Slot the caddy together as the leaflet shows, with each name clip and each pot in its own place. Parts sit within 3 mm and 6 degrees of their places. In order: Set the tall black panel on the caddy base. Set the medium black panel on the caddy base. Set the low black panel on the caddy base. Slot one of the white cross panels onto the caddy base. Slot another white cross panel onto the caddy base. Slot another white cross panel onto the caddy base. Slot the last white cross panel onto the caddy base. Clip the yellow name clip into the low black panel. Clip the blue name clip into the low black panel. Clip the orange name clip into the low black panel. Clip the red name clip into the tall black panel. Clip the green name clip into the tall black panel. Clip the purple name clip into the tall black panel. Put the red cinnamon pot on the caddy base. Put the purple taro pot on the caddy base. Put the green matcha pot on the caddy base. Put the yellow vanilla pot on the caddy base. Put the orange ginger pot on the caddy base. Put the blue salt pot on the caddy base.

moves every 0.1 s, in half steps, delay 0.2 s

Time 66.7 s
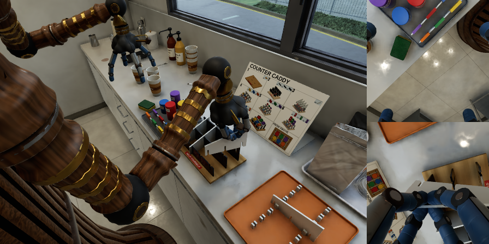C540 R536641395525597506417518553005t500488678i511499677m499513677r488502678e458608312 L430614486500600500554500416195t500610679i610500679m500390679r390500679e330565463

R466502561503468500500
R474508543503476500500
R483510526501484501500
R491506511t499516490i480506487r525490483
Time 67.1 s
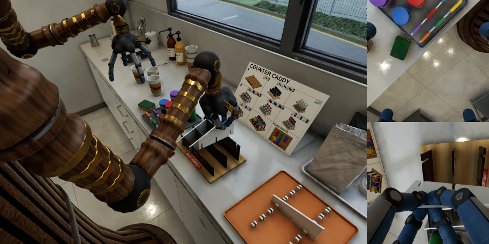C540 R528641410523597512406519530005t500488678i511499677m499513677r488502678e458606318 L430614486500600500554500416195t500610679i610500679m500390679r390500679e330565463

hold
R500498497501500499500
hold
R499498496501500501500
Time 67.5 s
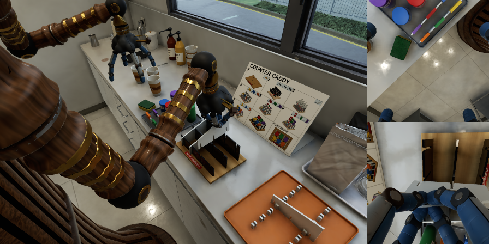C540 R526643414521597514404518523004t500488678i511499677m498512677r488502678e458606320 L430614486500600500554500416195t500610679i610500679m500390679r390500679e330565463

R503500497498502507500
R506502497497504511500t499516490i480507487m506478485r525489483
R504506496
R502514496
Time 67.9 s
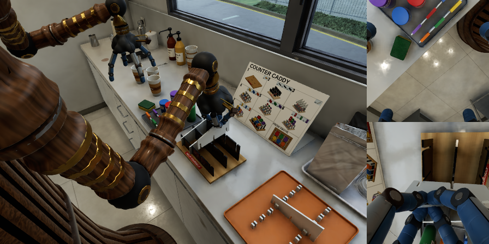C540 R526643414520597513404516523004t500488678i511499677m498512677r488502678e459606320 L430614486500600500554500416195t500610679i610500679m500390679r390500679e330565463

R499526496t499516490i480508487
R499536496t499516490r525488483
R499544496t499516490
R499548499t499516490
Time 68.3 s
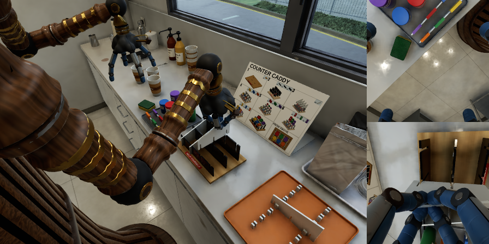C540 R527647414517598512404514524004t500488678i511499677m498512677r488502678e459606321 L430614486500600500554500416195t500610679i610500679m500390679r390500679e330565463

R499552499t499516490m507478485
R500554497t499516490r525487483
R500550497t499516489
R499544496t498517489i480509487
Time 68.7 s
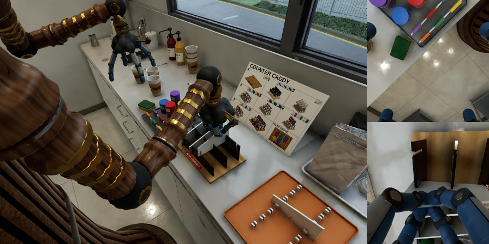C540 R527658414517598512404513524004t500488678i511499677m498512677r488502678e459606319 L430614486500600500554500416195t500610679i610500679m500390679r390500679e330565463

R499534496t498517489
R499524496t498517490
R499510496t498516490r525486482
R499502496t498517489
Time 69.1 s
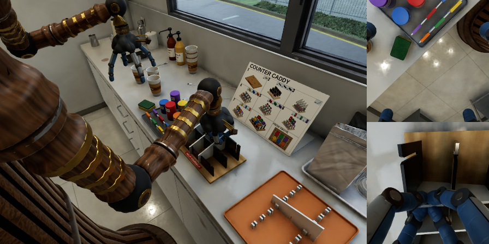C540 R527669414517598512404513524004t500488678i511499677m499512677r488502678e459607318 L430614486500600500554500416195t500610679i610500679m500390679r390500679e330565463

Rt498517489m508478485
Rt498517489
Rt499513493i485507491m504483490r520494487
Rt500504498i495503498m502494497r507496497
R499498499t500499500i501500500m500501500r499500500
R499498499t500499500i501500500
Rt500498499i502500499m501501499r499499499
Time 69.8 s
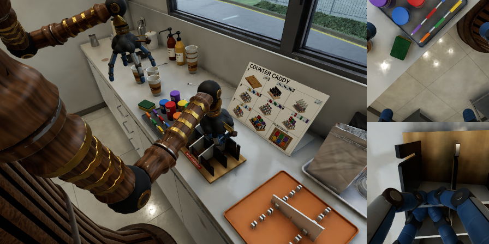C540 R527670414517598512404514524006t500488678i512498677m498513678r487502679e459607317 L430614486500600500554500416195t500610679i610500679m500390679r390500679e330565463

R500496497t500498499i502500499m501501499r498499499
R500492497t500494500i506501500m501505500r494499500
R500480497t500492500i509502501m501508500r492498500e495496513
R502466493500502500500t500494501i507502502m501508501
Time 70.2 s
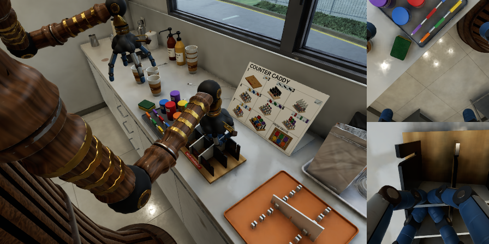C540 R527669414517598512404514524011t500484678i514498677m498516677r484502678e459607317 L430614486500600500554500416195t500610679i610500679m500390679r390500679e330565463

R511456476500510500500m501504502r497499501
R526454454500522500500m501501501
R537464439500530500500
R543478431499534499500
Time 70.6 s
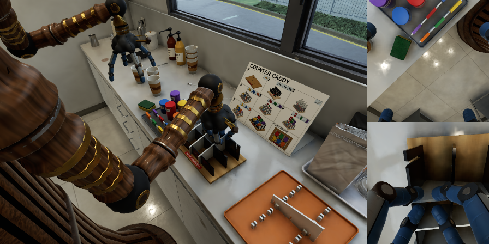C540 R529662411518598511405514530026t500478679i522500679m500523679r478500679e458607317 L430614486500600500554500416195t500610679i610500679m500390679r390500679e330565463

R544490427499536499500
R544496427497536500500
R543498428499536499500
R544498430499536499500
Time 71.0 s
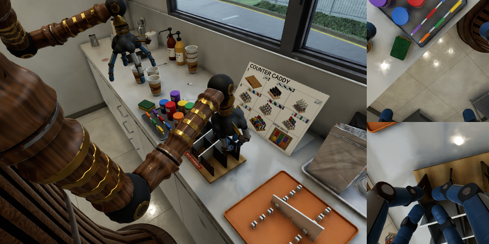C540 R538658396521598506417514553026t500477679i522500679m500523679r478500679e459608312 L430614486500600500554500416195t500610679i610500679m500390679r390500679e330565463

R543502428499536499500
R544504427499536499500
R544504427499536499500
R543504428499536499500
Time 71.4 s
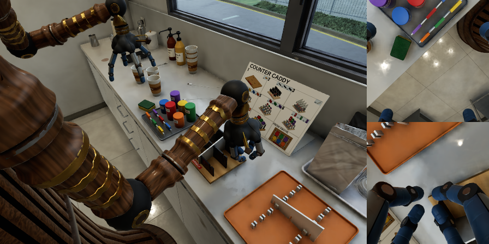C540 R548658380522598499435515574026t500477679i522500679m500523679r478500679e460608309 L430614486500600500554500416195t500610679i610500679m500390679r390500679e330565463

R544506427499536499500
R546508428499536499500
R544508430499536499500
R543508428497536497500
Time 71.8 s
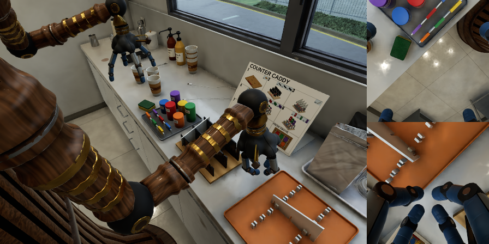C540 R558659365522597493458516589026t500477679i522500679m500523679r478500679e461608307 L430614486500600500554500416195t500610679i610500679m500390679r390500679e330565463

R544508427497536497500
R544510427499536499500e515494519
R544510427500536497500
R543510431500536497500
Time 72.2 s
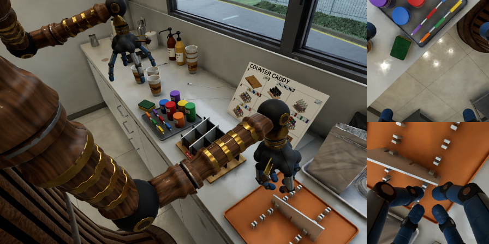C540 R569662349519597486485517597026t500477679i522500679m500523679r478500679e464608308 L430614486500600500554500416195t500610679i610500679m500390679r390500679e330565463

R543510428499536499500
R540508434499532499500
R532506449497524497500
R521506464499518499500
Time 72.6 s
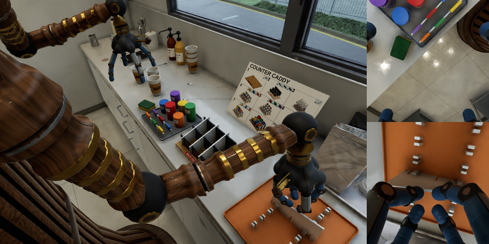C540 R578664333515597481512517598026t500477679i522500679m500523679r478500679e469606312 L430614486500600500554500416195t500610679i610500679m500390679r390500679e330565463

R509502481
hold
hold
hold
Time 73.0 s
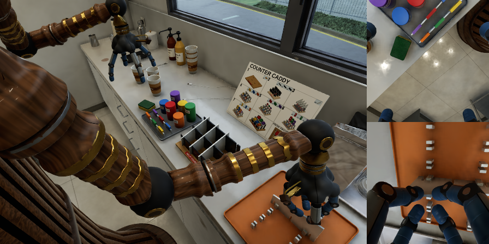C540 R582665327514597479522518596026t500477679i522500679m500523679r478500679e473605314 L430614486500600500554500416195t500610679i610500679m500390679r390500679e330565463

R500502497499500499500
R500506497
R499520499
R497532497
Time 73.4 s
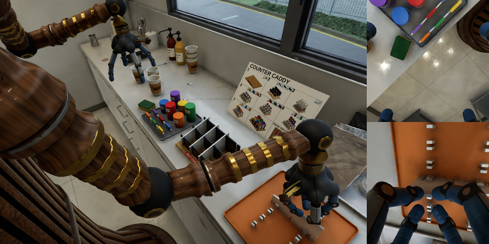C540 R582666327514596478523518596026t500477679i522500679m500523679r478500679e472605314 L430614486500600500554500416195t500610679i610500679m500390679r390500679e330565463

R499532496
R500522497501500499500
R499510499
R499502499
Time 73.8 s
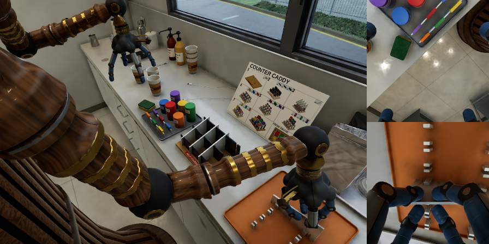C540 R582672327514596478523519596026t500477679i522500679m500523679r478500679e472605313 L430614486500600500554500416195t500610679i610500679m500390679r390500679e330565463

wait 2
Rt500505500i495500500m500495500r505500500
hold
Rt500505500i495500500r506500500
Rt500505500i495500500m500495500r506500500
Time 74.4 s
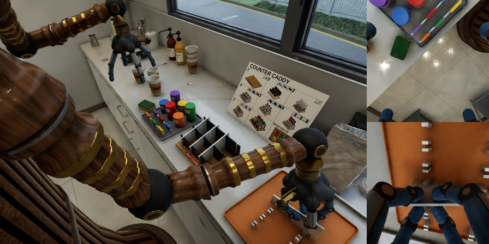C540 R582673327515596478523518596024t500478679i521500679m500522679r479500679e472605313 L430614486500600500554500416195t500610679i610500679m500390679r390500679e330565463

Rt500505500i495500500m500495500r506500500
Rt500505500i495500500m500495500r506500499
Rt500502499i498500499m500498499r504499498
Rt500508495i489500493m500489493r513499492
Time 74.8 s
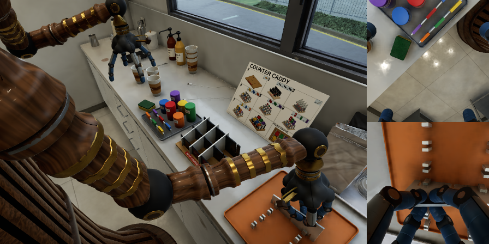C540 R582673327515596478523518596012t500485679i516500679m500516679r485501680e472605313 L430614486500600500554500416195t500610679i610500679m500390679r390500679e330565463

Rt500514491i480501487m501480487r522499486
Rt500518488i475501483m501475483r527498481
R499488496i477502485r526497483
R499470496t500516490m502477485
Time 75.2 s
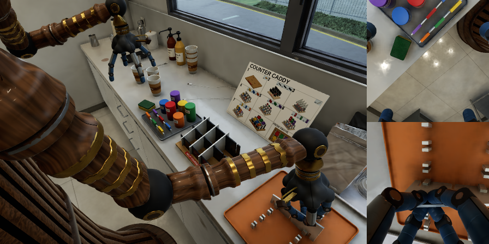C540 R582673327515596478523518596007t500487678i512499678m499514678r487502679e472606313 L430614486500600500554500416195t500610679i610500679m500390679r390500679e330565463

R494454505500496500500i479502486
R487444518500488500500i479503486r525496483
R475448531500478500500
R466462545499470501500
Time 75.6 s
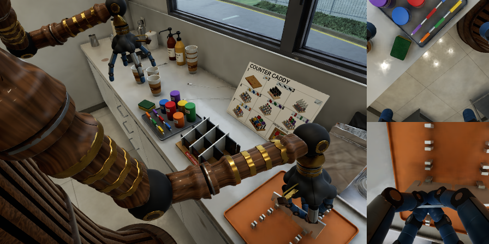C540 R582667328515596478522518596005t500488678i511499677m499513677r488502678e472606313 L430614486500600500554500416195t500610679i610500679m500390679r390500679e330565463

R462474554499464501500
R461480555501464501500
R461482555501464501500
R462482556501462501500i479504486r525495483
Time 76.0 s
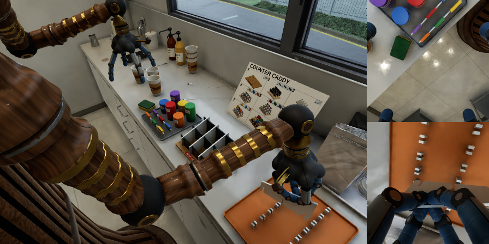C540 R575658338520596482500519598005t500488678i511499677m499513677r488502678e467607310 L430614486500600500554500416195t500610679i610500679m500390679r390500679e330565463

R462482556500464500500
R461482555500464500500
R461484555501464501500
R462484554501464501500i479505486m503477485r525494483
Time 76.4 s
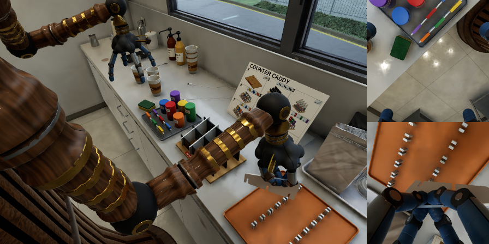C540 R567654351524596488473519594005t500488678i511499677m499513677r488502678e463608306 L430614486500600500554500416195t500610679i610500679m500390679r390500679e330565463

R461486555501464501500
R461486555500462500500
R462486554500462500500
R461486555501464501500
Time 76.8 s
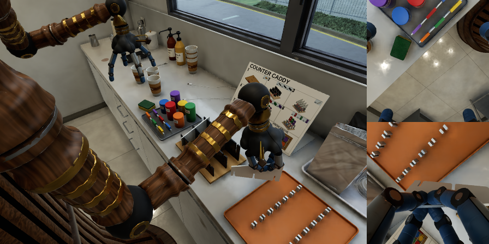C540 R557650366527596496445519581005t500488678i511499677m499513677r488502678e460609305 L430614486500600500554500416195t500610679i610500679m500390679r390500679e330565463

R462486554501464501500t499515490i479506486r525493483
R464486555501464501500
R462486556501464501500
R461486555500464500500e495498521
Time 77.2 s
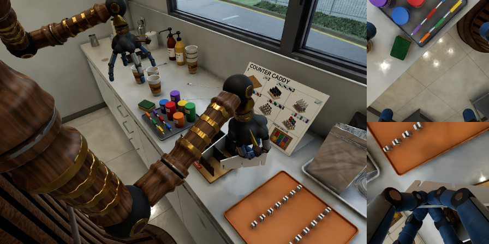C540 R550648377527596502426519565005t500488678i511499677m499513677r488502678e459609305 L430614486500600500554500416195t500610679i610500679m500390679r390500679e330565463

R461486555500464500500
R461486555501464501500t499516490i480507486m504477485r525492483
R467488547501468501500
R476490536500474500500
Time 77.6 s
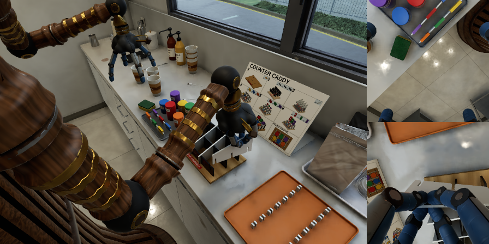C540 R541645391525596509411519541005t500488677i511499677m499513677r488502678e458609309 L430614486500600500554500416195t500610679i610500679m500390679r390500679e330565463

R485494522500484500500
hold
Rt499515490i480508487r525491483
R499498496503500500500
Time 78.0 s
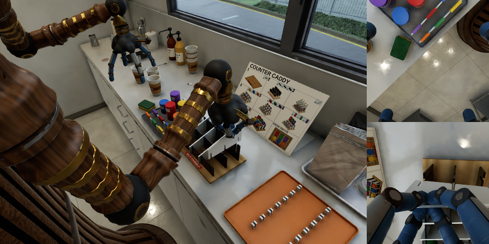C540 R535643399523597513405519523005t500488678i511499677m499513677r488502678e459608312 L430614486500600500554500416195t500610679i610500679m500390679r390500679e330565463

hold
hold
Rt499516490r525490482
R500500497t499516490m505477485
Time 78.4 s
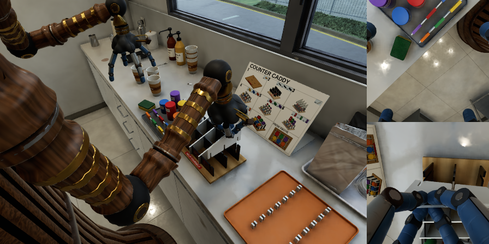C540 R535643400522596514404519523005t500488677i511499677m499513677r488502678e458608311 L430614486500600500554500416195t500610679i610500679m500390679r390500679e330565463

R502508496500500503500t499516490
R504518496501500504500t499516490i480509487
R504528496503500503500t499516490
R500536497t499516490
R499544496t499516490r525489482
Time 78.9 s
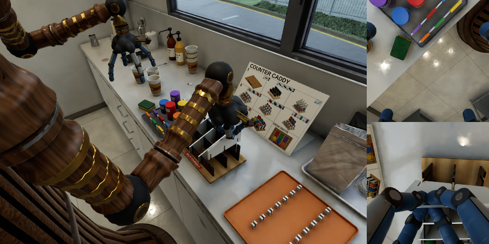C540 R536646400521597515404517523005t500488677i512499677m499513677r488502678e459608311 L430614486500600500554500416195t500610679i610500679m500390679r390500679e330565463

R499550496t499516490
R497554497t499516490
R497554497t498516490i480510487
R499550496t498516490
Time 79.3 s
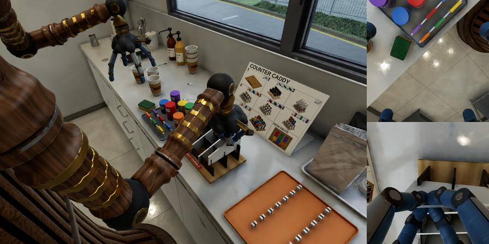C540 R536656399520597515404516523005t500488678i512499677m499513677r488501678e458609309 L430614486500600500554500416195t500610679i610500679m500390679r390500679e330565463

R499544496t498516490
R499534496t498516490
R499524496t498516490r525488482
Rt498516490
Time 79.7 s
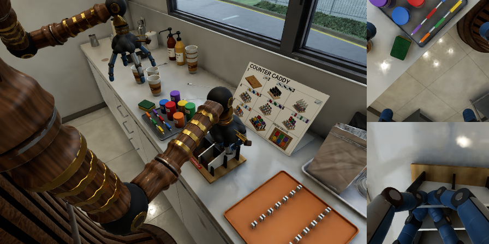C540 R536667399520597515404516523005t500488678i512499677m499513677r488501678e458609307 L430614486500600500554500416195t500610679i610500679m500390679r390500679e330565463

R499502499t498516490m506477485
Rt498516490
R500500497t498516490i480511487
Rt499512493i485504491m504483490r520496488 Lt500497500i497500500m500503500r503500500
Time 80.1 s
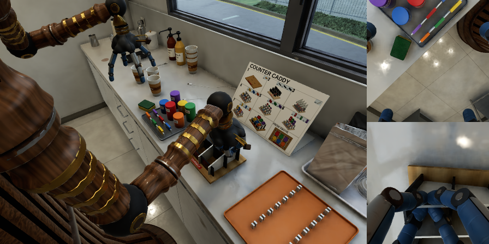C540 R536670399520597515404516523005t500488678i512499677m499513677r488501678e458609306 L430614486500600500554500416195t500610679i610500679m500390679r390500679e330565463

Rt500504498i495503497m502494497r507497496 L502502496500502500500t500492500i491500500m500508500r508500500
Rt500499500i501500500m500501500r499500500 L503506492t500488500i488500500m500512500r512500500
R500498497t500499500i501500500 L505510490500504500500t500490500i489500500m500511500r511500500
Rt500498500i502501500m501502500r499499500 L508512488501508499500t500492500i489500500m500511500r511500500
R500496497t500498499i502501499m501502499r498499499 L509518483501510499500t500495500i489500500m500511500r511500500
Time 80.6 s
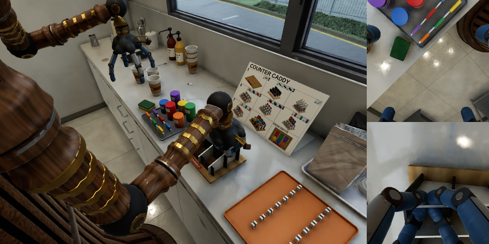C540 R536670399520597515404516523007t500487678i512499677m499514678r487502679e458609306 L430615486500600500553500415183t500602679i601500679m500399679r398500679e331565463

R500492497t500494500i506501500m501506500r493499500 L509524481500510500500t500495500i489500500m500511500r511500500
R499480496t500492500i508501501m501508500r491498500 L512528481500512500500t500494500i489500500m500511500r511500500
R500464492t500494501m501506501r493498500 L514532479501514499500t500493500i489500500m500511500r511500500
R510456466m501502501r497499500 L514534477501514499500t500492500i489500500m500511500r511500500
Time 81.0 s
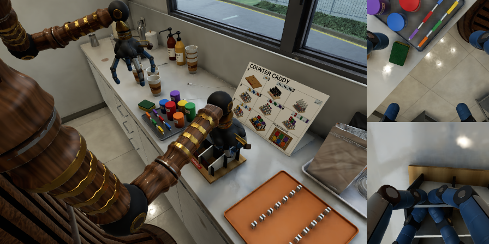C540 R536670399520597515404516523014t500483678i515499677m499517677r484502678e458609306 L432620483500600500547500412161t500593679i588500679m500412679r412500679e331566463

R521456434 L515538472501516499500t500491500i488500500m500511500r511500500e508504500
R529460413 L518538472501516499500t500491500i488500500m500512500r512500500e511504503
R534466401 L517538474501516499500t500491500i488500500m500512500r512500500e511506500
R536470397 L518538475501516499500t500491500i488500500m500512500r512500500e511508500
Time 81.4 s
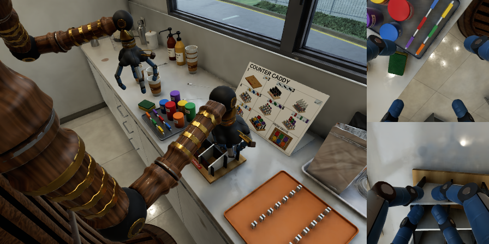C540 R538661392520597516404517523025t500477679i522500678m500522679r477500678e457610302 L436628479501600500537500407138t500583679i574500679m500425679r425500679e333568462

R534472398 L518538475501516499500t500491500i488500500m500512500r512500500e511508500
R533474397 L515540475501516499500t500489500i488500500m500512500r512500500e513508499
R536474397 L517540477501516499500t500488500i488500500m500513500r512500500e514508501
R536476397 L517538477501516499500t500488500i487500500m500513500r513500500e515510502
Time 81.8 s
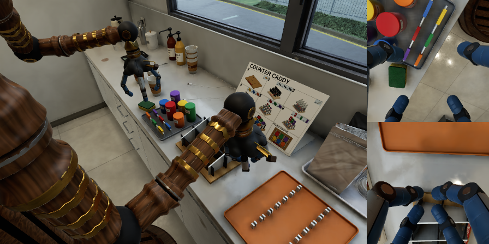C540 R546654371520597516404516523025t500477679i522500678m500522679r477500678e455610293 L440637474501600501525501403112t500571679i560500679m500439679r439500679e336569462

R534478398 L515538475501514499500t500487500i487500500m500513500r513500500e515510502
R532480402 L515538475501514499500t500487500i487500500m500513500r513500500e515508502
R529482413 L515540475501516499500t500487500i487500500m500513500r513500500
R521488434 L517540477500516497500t500487500i487500500m500513500r513500500
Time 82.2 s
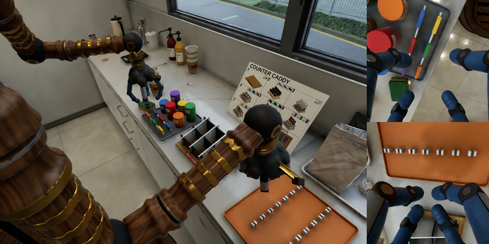C540 R554649348520597516404516523025t500477679i522500678m500522678r477500678e454611286 L444646469502600502513502401082t500556679i545500679m500455679r454500679e339571463

R513492455 L517540477499516499500t500487499i488500499m500512499r512500499
R507496478 L515538475500516500500t500487499i493500499m500507499r507500499e522508504
R502498493 L515540478501514499500t500487500i496500500m500505500r505500500e520506504
L515540478501514499500t500498499i495500498m500505498r505500498e520508501
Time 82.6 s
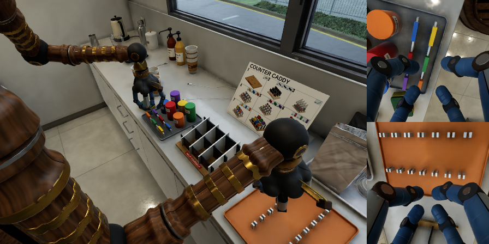C540 R559646333520597516404516523025t500477679i522500678m500522678r477500678e454611285 L448657463502600501499501400046t500537679i529500679m500471679r471500679e344574463

L514540477501514499500t500490495i481500491m500519491r519500491
L514538479501514499500t500497500i499500500m500501500r501500500e515526481
L512536481501512499500t500492498i492500496m500509496r508500496e513536467
L511532482501510499500t500485493i483500489m500517489r517500489e511528474
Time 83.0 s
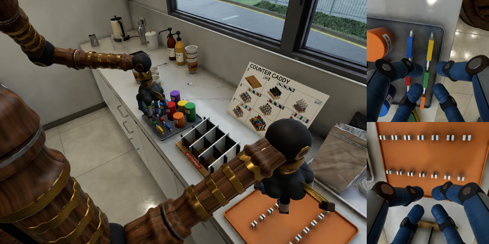C540 R559646333520597515404516523025t500477679i522500678m500522678r477500678e454610285 L451665460503600502490502401031t500529677i521500676m500479677r478500676e347575463

L508528485501508499500t500501502i507500503m500493503r493500503e512514489
L506524489501506499500e511506498
L505520490500506500500
L502514493
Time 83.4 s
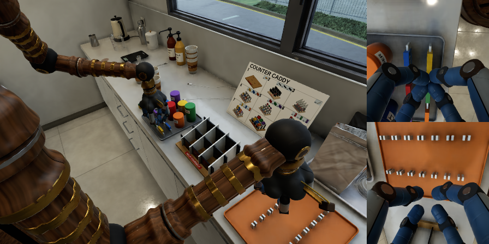C540 R559646333520597515404516523025t500477679i522500678m500522678r477500678e454610285 L454673456504600503482503402008t500517673i511501671m500489672r489501671e349581458

L500510497
L500504497
hold
hold
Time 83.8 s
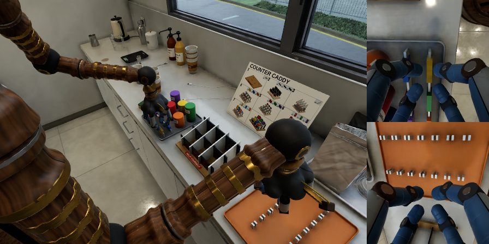C540 R560646333520597515404516523025t500477679i522500678m500522678r477500678e454610285 L455677455503600502479503402031t500526679i525500679m500475679r475500679e351582457

L499498499
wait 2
L497498497
L497496497
hold
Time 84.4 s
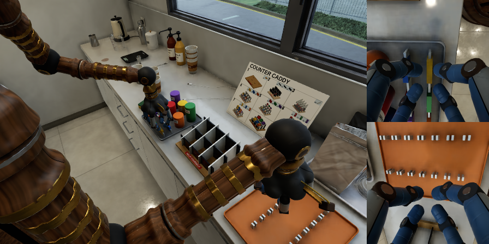C540 R559646333520597515404516523025t500477679i522500678m500522678r477500678e454610285 L455677455504600502479503402031t500526679i525500679m500475679r474500679e351582457

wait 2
L499500496
L499506496500502497500
L499520499
L499530499
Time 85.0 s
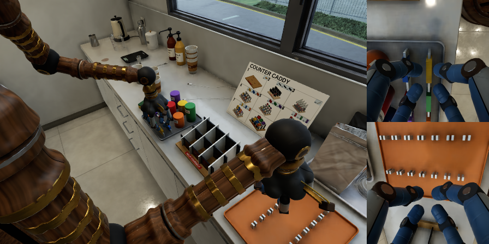C540 R559646333520597515404516523025t500477679i522500678m500522678r477500678e454610285 L454677455504600502479503402031t500526679i525500679m500475679r474500679e351582457

L499530496e511508498
L499522496
L499510499
L499502499500500500500
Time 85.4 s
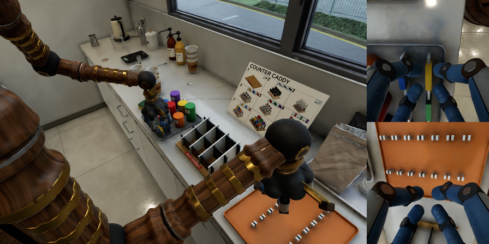C540 R559646333520597515404516523025t500477679i522500678m500522678r477500678e454611285 L455683455505600502478503402031t500526679i525500679m500475679r474500679e351583456

hold
hold
Lt500496500i498500500m500503500r502500500
Lt500494500i495500500m500505500r505500500
Lt500494500
